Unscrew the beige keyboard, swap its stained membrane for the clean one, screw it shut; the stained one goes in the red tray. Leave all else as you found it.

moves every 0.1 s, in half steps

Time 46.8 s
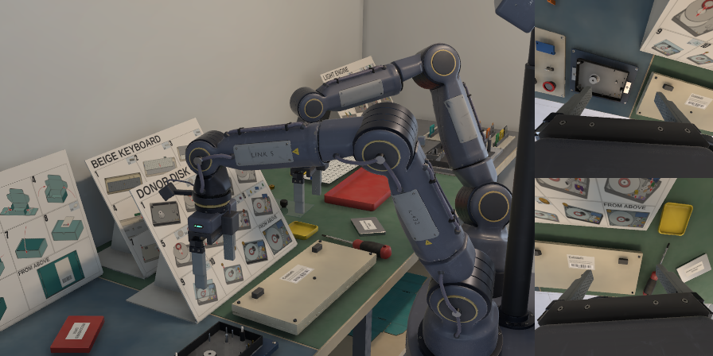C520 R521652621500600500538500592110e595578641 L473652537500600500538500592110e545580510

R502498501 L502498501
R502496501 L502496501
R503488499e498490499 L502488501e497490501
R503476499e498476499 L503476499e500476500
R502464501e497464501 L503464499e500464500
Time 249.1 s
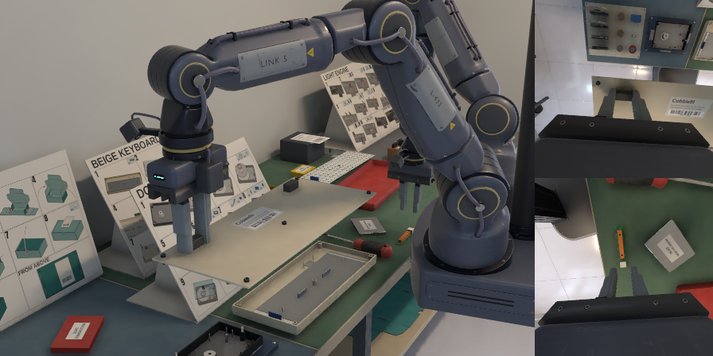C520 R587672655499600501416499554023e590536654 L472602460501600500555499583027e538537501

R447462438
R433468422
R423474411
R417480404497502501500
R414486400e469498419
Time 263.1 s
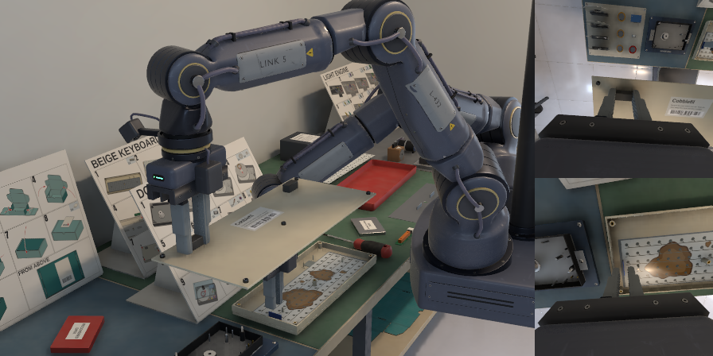C520 R499679550500600500556500583014e564577562 L472602460501600500556499583027e538537501

R504536500
R502520501
R504506502
hold
R502498501500500500486
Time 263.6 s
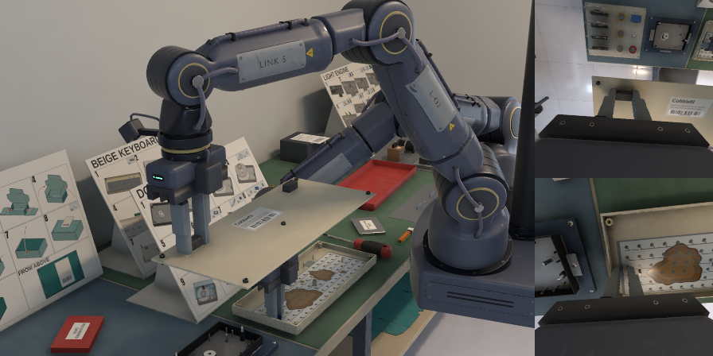C520 R500684550500600500556500583014e563580562 L472602460501600500556499583027e539537501

hold
hold
R504498502
hold
hold
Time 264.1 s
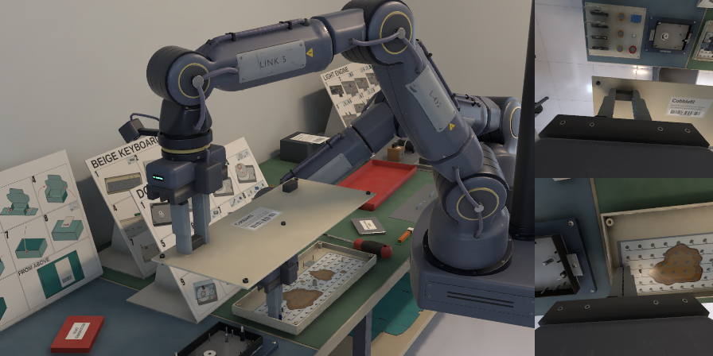C520 R500684550500600500556500583000e563581562 L472602460501600500556499583027e539537501

R502496501
R502490501
R502482501
R504476502
R504474502
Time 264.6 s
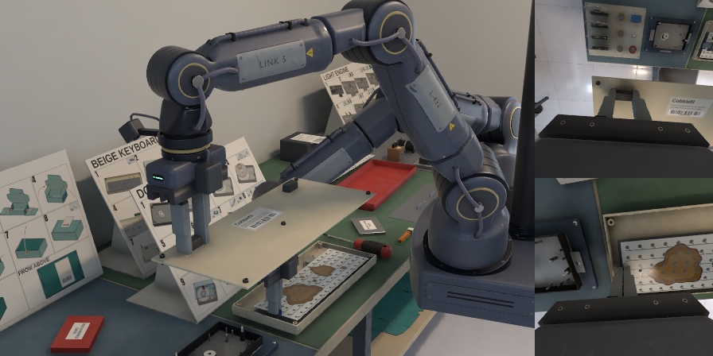C520 R500681550500600500556500583000e564579562 L472602460501600500556499583027e539537501

R504470502
R502468501
R502476501
hold
hold
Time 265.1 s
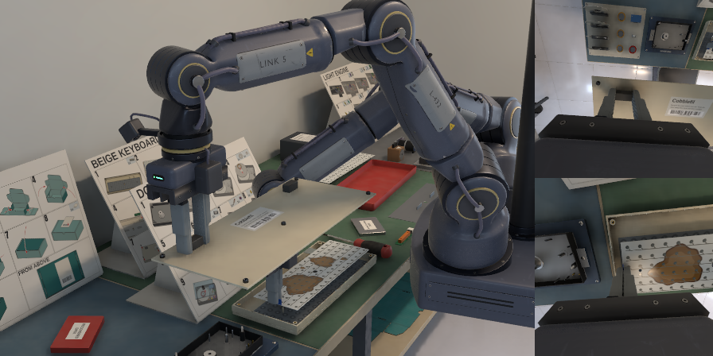C520 R500676550500600500556500583000e565575563 L472602460501600500556499583027e538537501

hold
R507480510
R510462520
R517456539e516460508
R525464560
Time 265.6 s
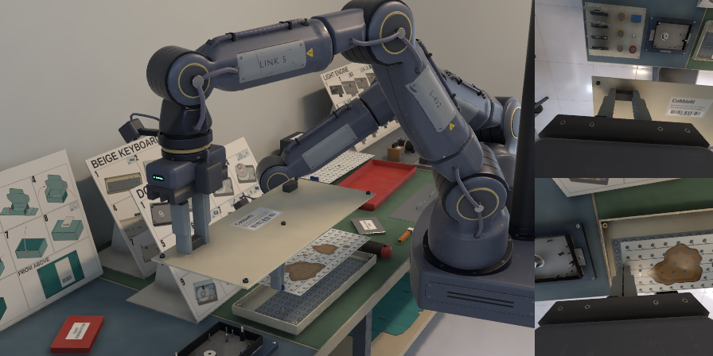C520 R502669556500600500556500583000e567569564 L472602460501600500556499583027e539537501

R532470582
R540476598500498500500
R545480612
R549484618e507448547
R549488622e502456552
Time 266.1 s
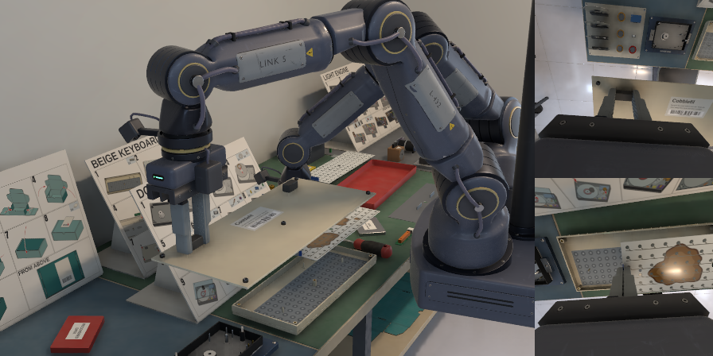C520 R513664584500600500555500583000e570553575 L472602460501600500556499583027e538537501

R551490628503498499500e498458561
R550494625e495464566
R549496622e494468570
R549496622e494474574
R550496625500498500500e494476579
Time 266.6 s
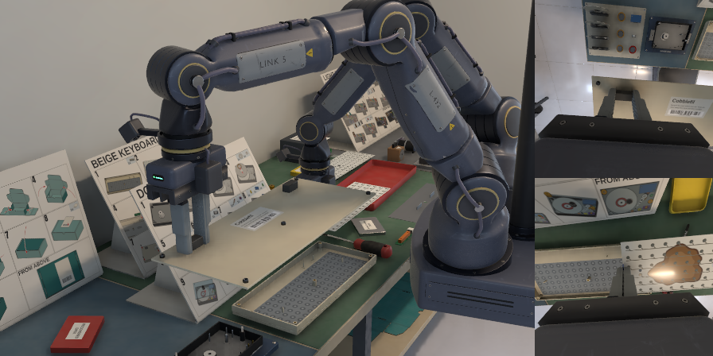C520 R525663617500600500554500584000e569543594 L472602460501600500556499583027e538537501

R551498626
R550498623503498499500
R550498625
R549498627
R551498626500498500500
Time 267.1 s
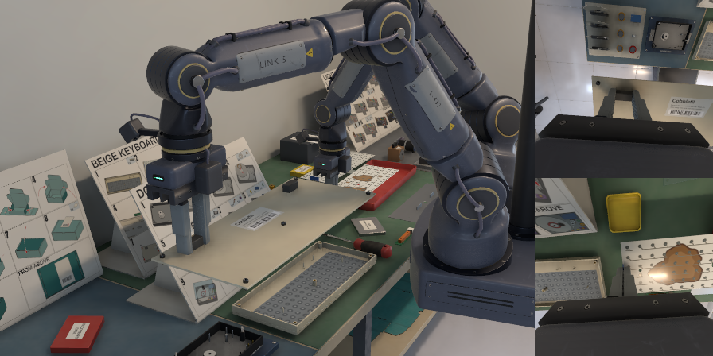C520 R537663647500600501553500585000e570539618 L472602460501600500556499583027e538537501

R550498623
R549500622e507508579
R549504622
R550506625503498499500
R549508622
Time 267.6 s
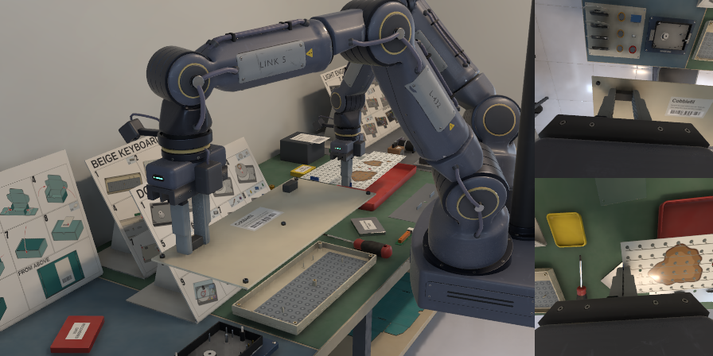C520 R551664683500600501551499586000e573540641 L472602460501600500556499583027e538537501

R546512614
R545518607
R538524593
R530528574e496538551
R521536550e490538540
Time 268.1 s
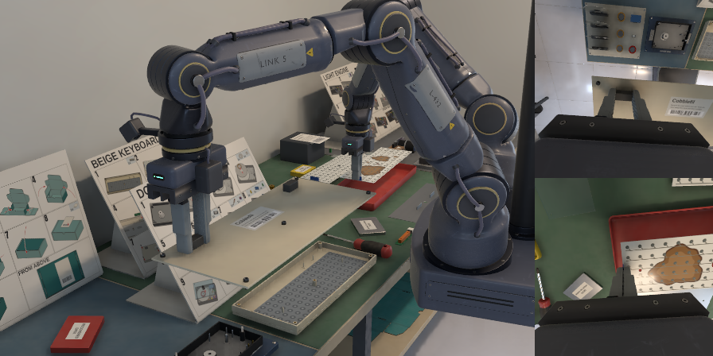C520 R561670707500600501551499586000e576549660 L472602460501600500556499583027e538537501

R511540527500498500500e489536532
R506528511e492524518
R503514504502500501500
hold
hold
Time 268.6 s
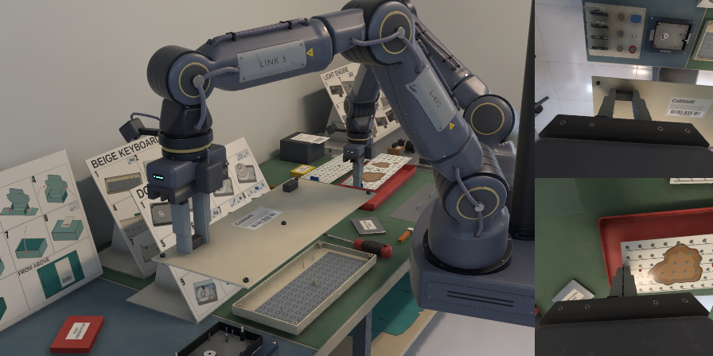C520 R561675709500600501550499586000e574554664 L472602460501600500556499583027e538537501

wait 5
R503500499
hold
hold
hold
R496520498
R493540497500502500500
R495548497
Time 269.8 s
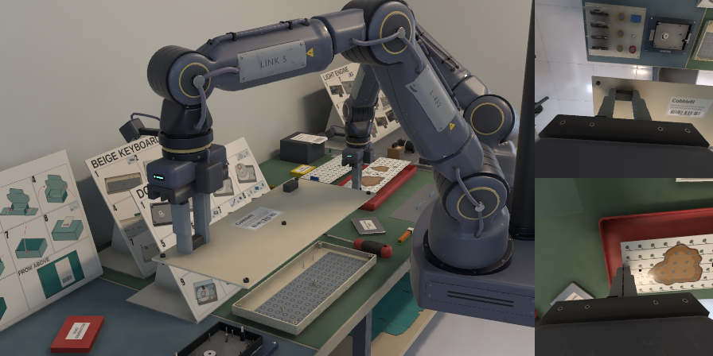C520 R560680709500600501551499586000e572557665 L472602460501600500556499583027e538537501

R500542500
R500532500
R502520501
R501510498
hold
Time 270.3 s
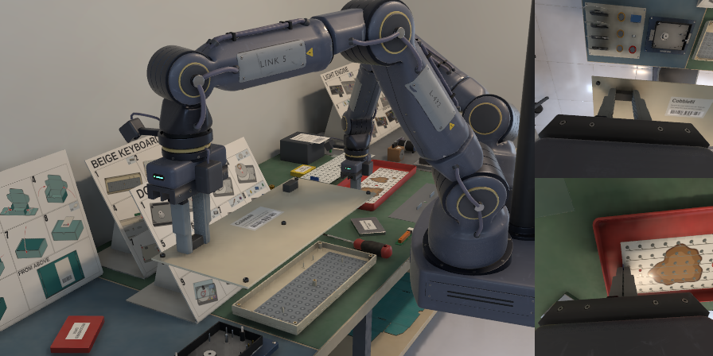C520 R560687709500600501551499586000e571562668 L472602460501600500556499583027e538537501

R502498501
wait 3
R503500499500500500513
hold
hold
R502498501
hold
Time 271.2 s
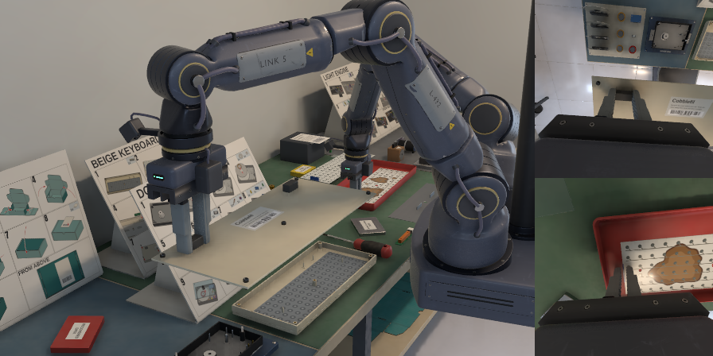C520 R560687709500600501551499586013e571562669 L472602460501600500556499583027e538537501

hold
R502484501
R502458501
R499432502
R497420507
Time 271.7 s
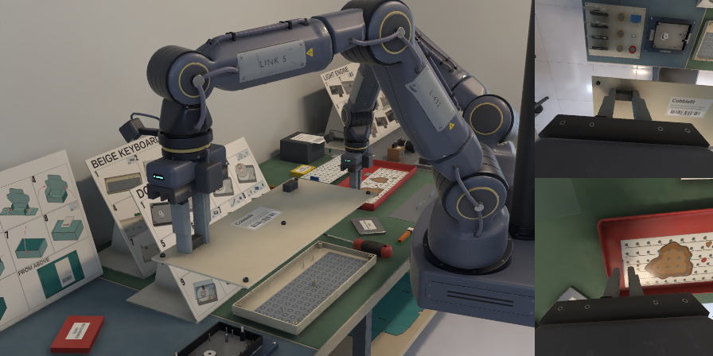C520 R560679709500600501551499586013e573556665 L472602460501600500556499583027e538537501

R488424525501502503500
R474436550502502505500
R461454574502504505500e495516511
R449468595504504506500e484540525
R438480608505504509500
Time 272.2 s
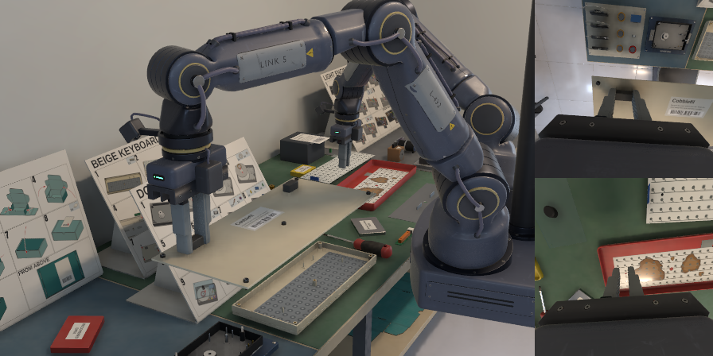C520 R551664724496600503553500585013e574556666 L472602460501600500556499583027e538537501

R438494612505506509500
R445510598505504509500
R453526582506504507500
R465542556504502506500
R478556534503502504500
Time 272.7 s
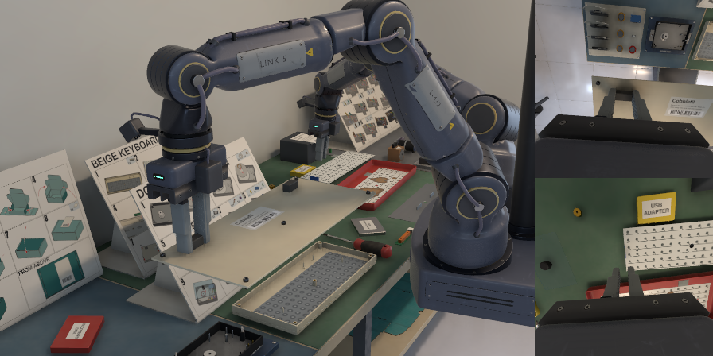C520 R537668748491599506556500583013e571577678 L472602461501600500556499583027e538537501

R490550517
R497530505
R500508500501500503500
hold
hold
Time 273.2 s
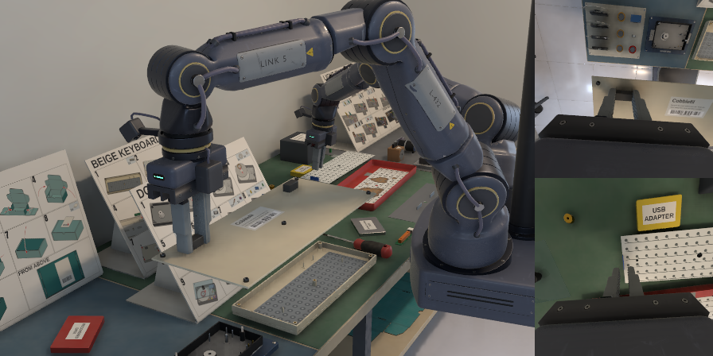C520 R536676750489599507557500582013e571584681 L472602460501600500556499583027e538537501

hold
R496518503
R491538505502500501500
R491546505
R494536504
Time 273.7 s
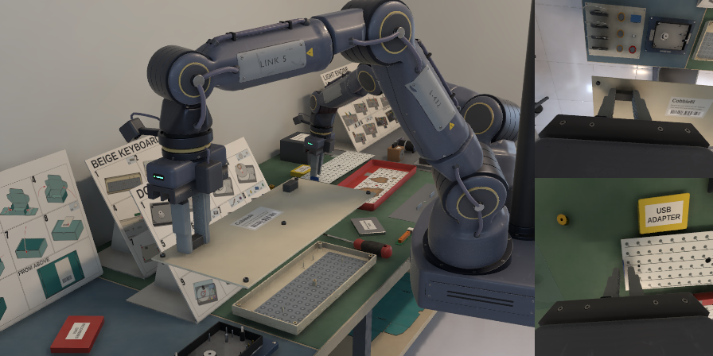C520 R534682751489599508557500582013e570590682 L472602461501600500556499583027e538537501

R499520502
hold
hold
R503498499500500500487
hold
hold
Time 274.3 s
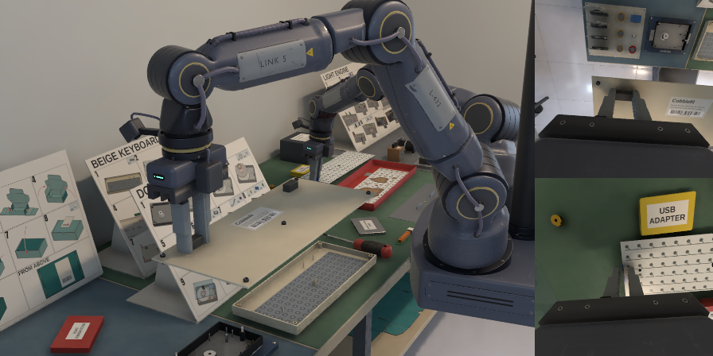C520 R534685751489599508557500582008e571593683 L472602460501600500556499583027e538537501

hold
R501498498
R501490498
R503478499
R503464499
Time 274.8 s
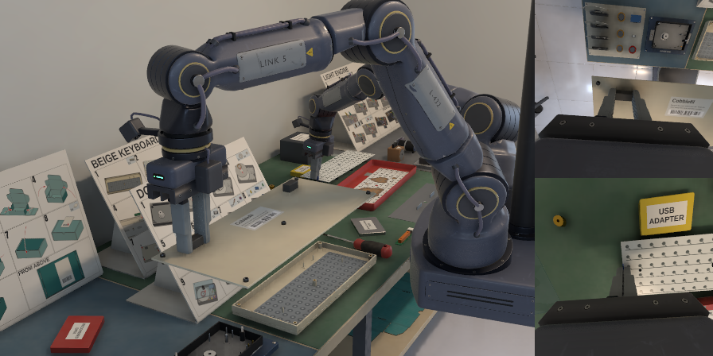C520 R534684751489599508557500582000e571591682 L472602461501600500556499583027e538537501

R503458499
R503472499
R502488501
hold
hold
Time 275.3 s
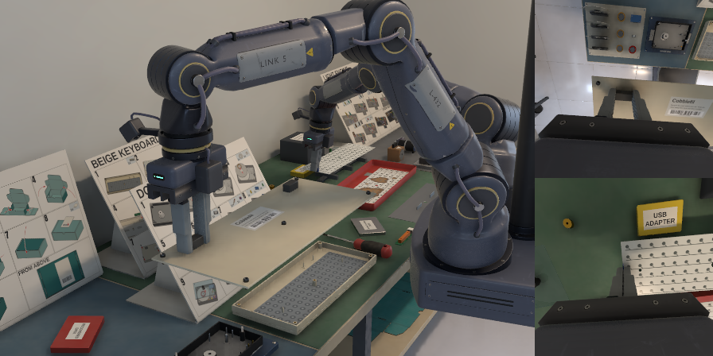C520 R534677751489599508557500582000e571587682 L472602461501600500556499583027e538537501

R503476495
R501454487
R500444471500498500500e490444469
R501454452
R498464428500498500500
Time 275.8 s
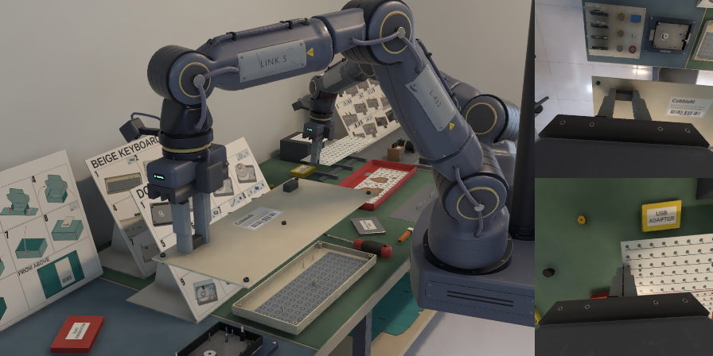C520 R533668745489599507556500583000e569576676 L472602460501600500556499583027e538537501

R499472409
R500480387500496500500
R498486373
R498494364501496498500
R498498364501496498500e493444421
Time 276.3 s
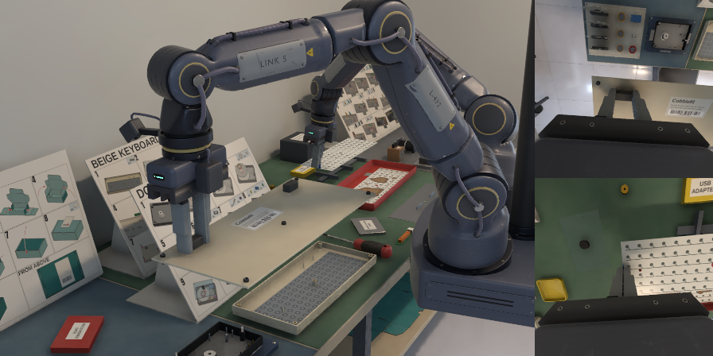C520 R532664715489599508554499584000e568555659 L472602460501600500555499583027e538537501

R496500368498496499500e494454424
R493500364498496499500e494460424
R491500368498496499500e494468424
R487500368500496500500
R484500369500496500500
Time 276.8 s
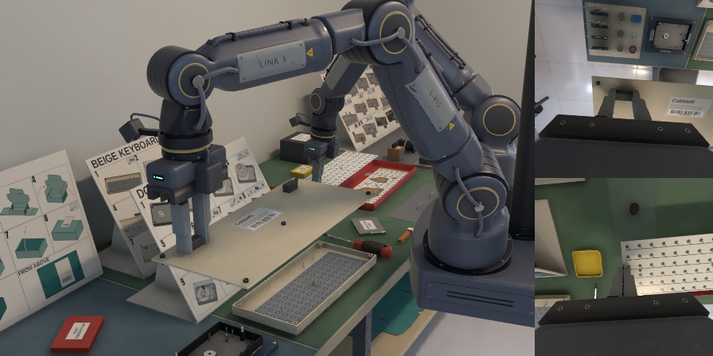C520 R529664680488599507551499586000e567544638 L472602460501600500556499583027e538537501

R483500366498496499500
R483500366498496499500
R482500370500494500500
R478500368
R477500370500496500500e499506398
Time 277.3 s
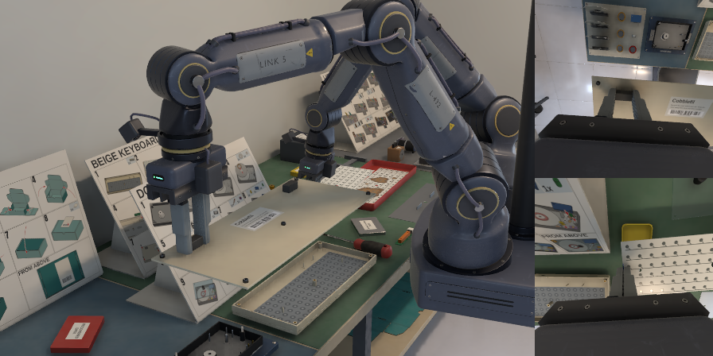C520 R524664644488599507547499588000e567541614 L472602460501600500556499583027e538537501

R476500372500496500500e504512398
R474500366498494499500e510516399
R473500370
R473500370500496500500
R473498370500496500500
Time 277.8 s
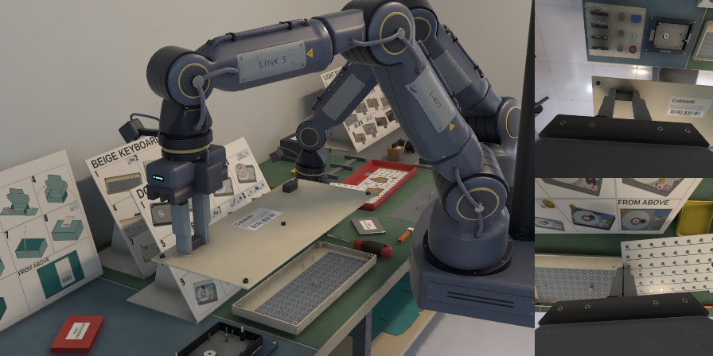C520 R517664613489599507545499590000e570546588 L472602460501600500556499583027e538537501

R472498367500494500500
R473500370
R472500372499496502500e519542427
R474500373e516546432
R475498380500496500500e512548442
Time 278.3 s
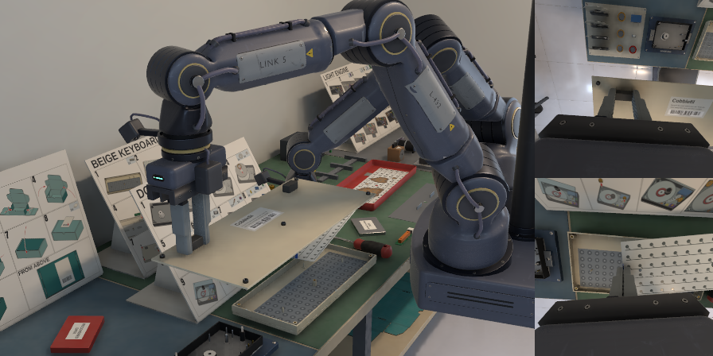C520 R508664575488599507541499591000e575555567 L472602460501600500556499583027e538537501

R478498397e506544454
R484500422e501536470
R493500459e500518487
R499498488e500506496
hold
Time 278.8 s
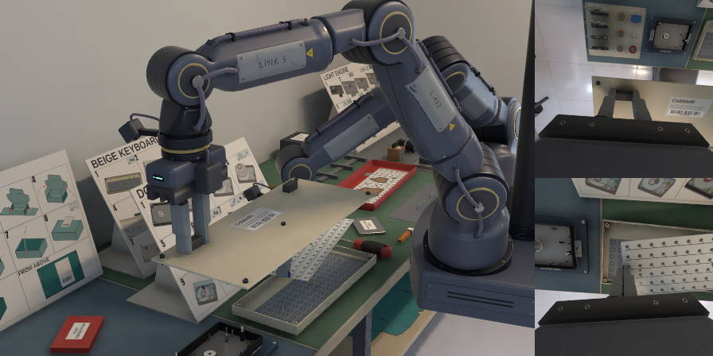C520 R504665557488599507540498592000e576563560 L472602460501600500556499583027e538537502

hold
hold
hold
R503498504
hold
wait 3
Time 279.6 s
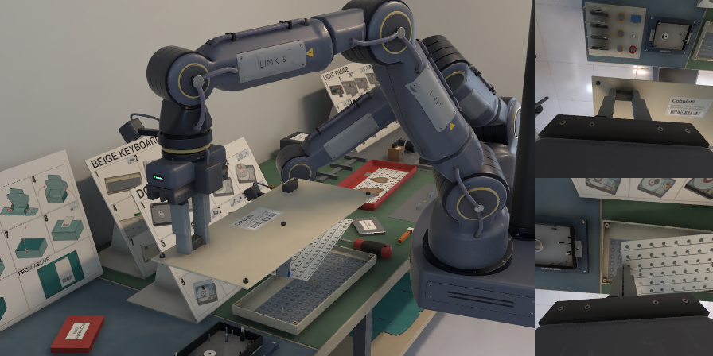C520 R504665557488599506540499592000e576562560 L472602460501600500556499583027e538537501

B499503497
B498506495
B498508493
B498508493
B498507493
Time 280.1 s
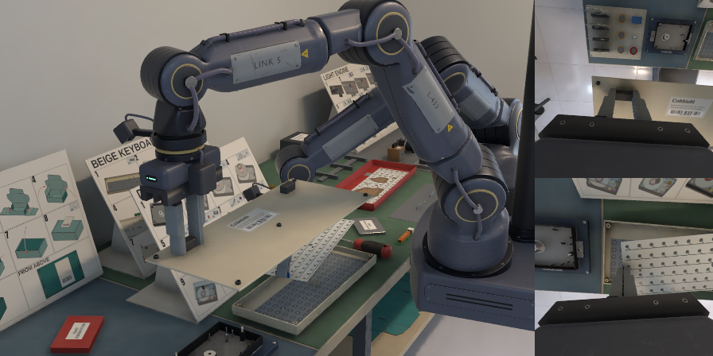C520 R504665556488599507542499591000e576562558 L470602460501600500557499582027e537537500

B498506494
hold
hold
hold
B500501499
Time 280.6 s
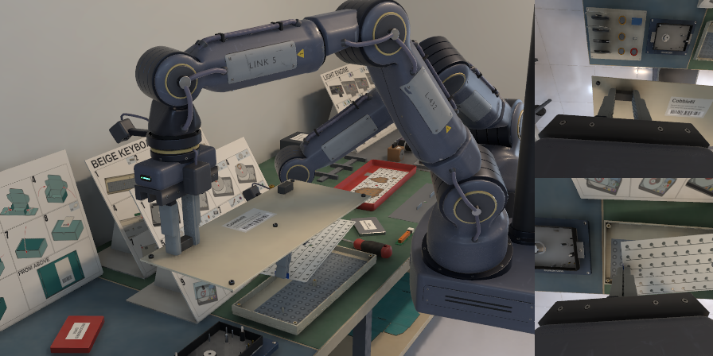C520 R504665556489599507542499591000e575562557 L469602460501600500558499582027e536537499

hold
B499502498
hold
B499502498
B499503498
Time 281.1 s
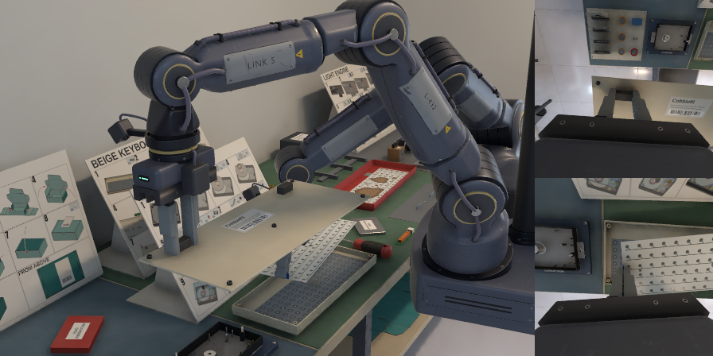C520 R503664556489599507543499590000e575562556 L468602460501600500558499581027e536537499

B499503497
B499503497
B499503497
B499504497
B499504496
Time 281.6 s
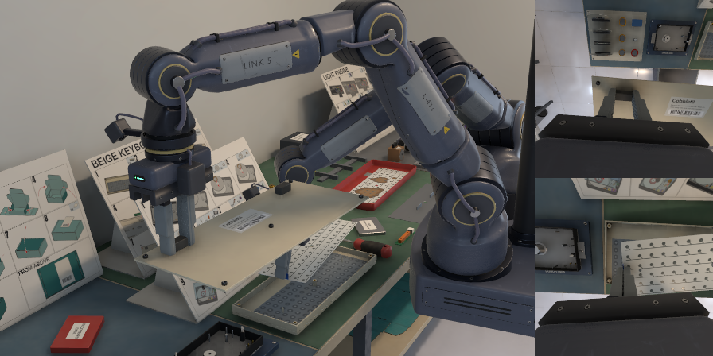C520 R503664555489599507544499590000e575562555 L467602460501600500559499581027e535537498

B499504496
B499504496
B499505496
B498505496
B498505495
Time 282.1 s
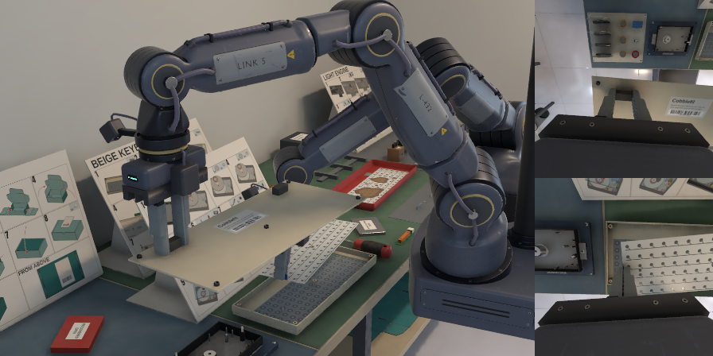C520 R503665555489599507545499589000e575562553 L465602459501600500560499580027e534537497

B498505495
B499505495
B499505496
B499505495
B498506495
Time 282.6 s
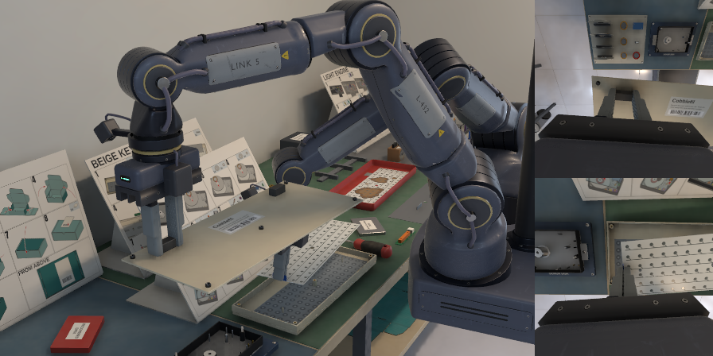C520 R502665554489599507547499588000e574562551 L463602459501600500562499579027e532537495

B498506495
B498505495
B499505495
B499505495
B498505495
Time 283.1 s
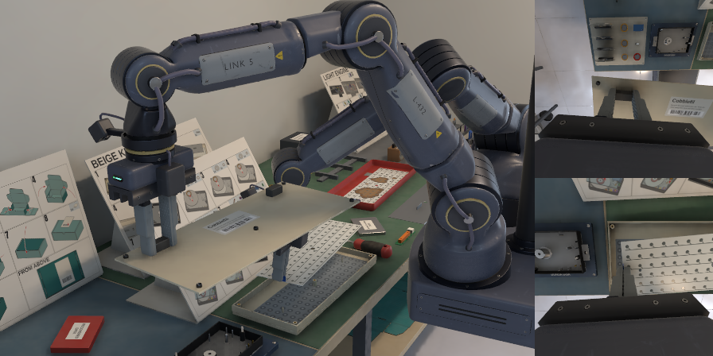C520 R502664553489599507549499587000e574562549 L460602459501600500563499577027e530537494

B498505495
B498505496
B499505496
B499505496
B499504496
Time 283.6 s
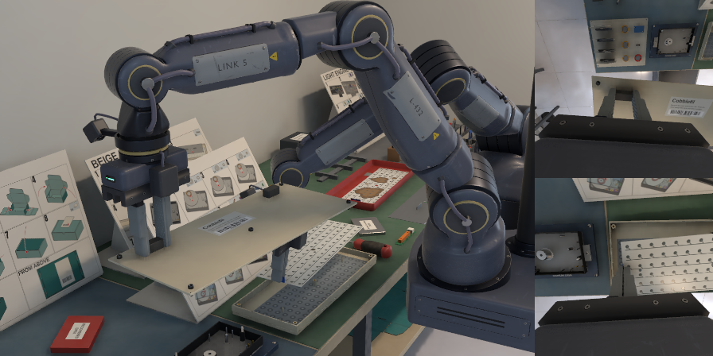C520 R501664552489599508550499587000e573562547 L459602459501600500564499576027e529537493

B499504496
B499504496
B499504497
B499503497
B499503497
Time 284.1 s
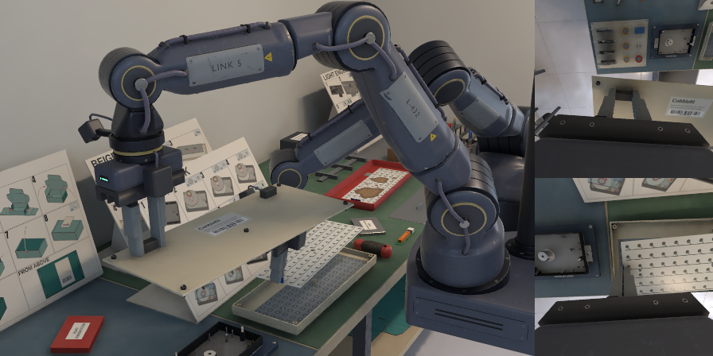C520 R501665551489599508551499586000e573562545 L457602459501600500566499575027e528537492

B499503497
B499503498
B499502498
hold
B499501499
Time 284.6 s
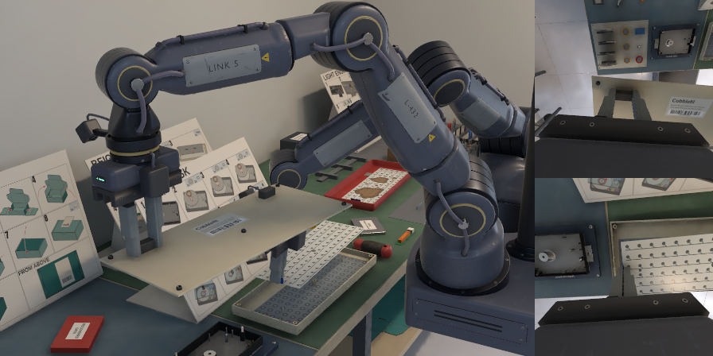C520 R501665551489599508552499586000e572562544 L456602459501600500566499575027e527537491

B500501499
hold
hold
B498504496
B496512489
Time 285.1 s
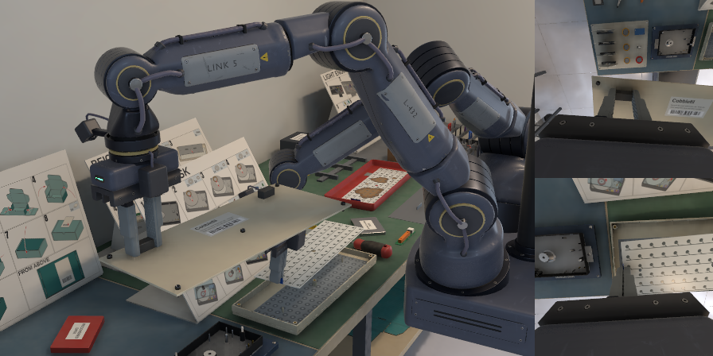C520 R501665551489599508552499585000e572562544 L455602460501600500567499575027e527537491

B495518484
B496514488
R502498501
hold
hold
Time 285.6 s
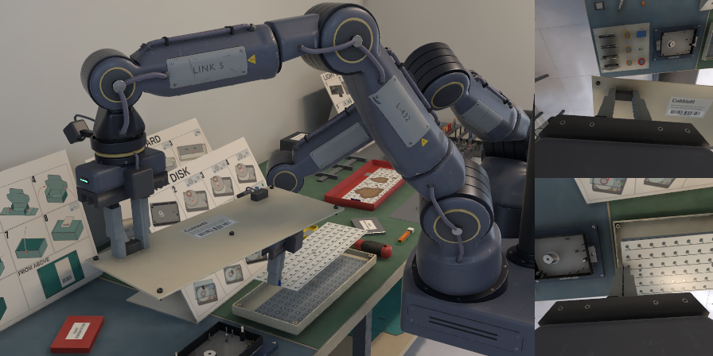C520 R500664550490599508555499584000e571562540 L451602459501600500569499572027e524537488

hold
hold
hold
hold
R504502502 L504496502
